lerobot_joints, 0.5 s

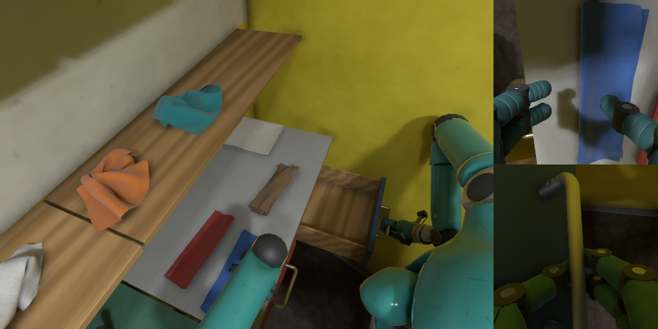R joints 37 77 -122 134 -30 -92 -58, 162 -423 732, 59 -38 -71, -79 -6 -62, 0, tips 0 -4 143, 12 3 146, -12 -1 144. L joints 88 39 -81 110 -111 81 94, 434 37 900, 26 1 -97, 97 4 26, 44, tips 0 31 145, 12 -30 147, -12 -30 146. Torso joints 483. Base. Camera 236 279 1659, 40 -58 -71, -86 -50 -7
{"right_j1.pos": 36.7, "right_j2.pos": 77.1, "right_j3.pos": -122.0, "right_j4.pos": 134.3, "right_j5.pos": -30.2, "right_j6.pos": -92.2, "right_j7.pos": -57.6, "right_grip.pos": 0, "right_thumb_x.pos": 0.0, "right_thumb_y.pos": -3.9, "right_thumb_z.pos": 143.2, "right_index_x.pos": 11.5, "right_index_y.pos": 3.3, "right_index_z.pos": 145.8, "right_middle_x.pos": -11.5, "right_middle_y.pos": -0.6, "right_middle_z.pos": 144.0, "left_j1.pos": 88.4, "left_j2.pos": 39.3, "left_j3.pos": -81.0, "left_j4.pos": 109.8, "left_j5.pos": -110.9, "left_j6.pos": 81.4, "left_j7.pos": 93.8, "left_grip.pos": 35, "left_thumb_x.pos": 0.0, "left_thumb_y.pos": 31.0, "left_thumb_z.pos": 145.4, "left_index_x.pos": 11.5, "left_index_y.pos": -29.9, "left_index_z.pos": 146.7, "left_middle_x.pos": -11.5, "left_middle_y.pos": -30.0, "left_middle_z.pos": 146.4, "t1.pos": 483.4, "forward.pos": 0.0, "left.pos": 0.0, "turn_left.pos": 0.0}

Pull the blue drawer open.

{"right_j1.pos": 35.2, "right_j2.pos": 77.1, "right_j3.pos": -122.5, "right_j4.pos": 135.6, "right_j5.pos": -29.8, "right_j6.pos": -94.3, "right_j7.pos": -58.4, "right_grip.pos": 0, "right_thumb_x.pos": 0.0, "right_thumb_y.pos": 13.9, "right_thumb_z.pos": 132.4, "right_index_x.pos": 11.5, "right_index_y.pos": -13.0, "right_index_z.pos": 136.2, "right_middle_x.pos": -11.5, "right_middle_y.pos": -13.2, "right_middle_z.pos": 137.0, "left_j1.pos": 88.4, "left_j2.pos": 39.4, "left_j3.pos": -81.0, "left_j4.pos": 110.0, "left_j5.pos": -111.0, "left_j6.pos": 81.5, "left_j7.pos": 93.9, "left_grip.pos": 35, "left_thumb_x.pos": 0.0, "left_thumb_y.pos": 31.7, "left_thumb_z.pos": 145.3, "left_index_x.pos": 11.5, "left_index_y.pos": -30.0, "left_index_z.pos": 146.7, "left_middle_x.pos": -11.5, "left_middle_y.pos": -30.1, "left_middle_z.pos": 146.3, "t1.pos": 483.5, "forward.pos": 0.0, "left.pos": 0.0, "turn_left.pos": 0.0}
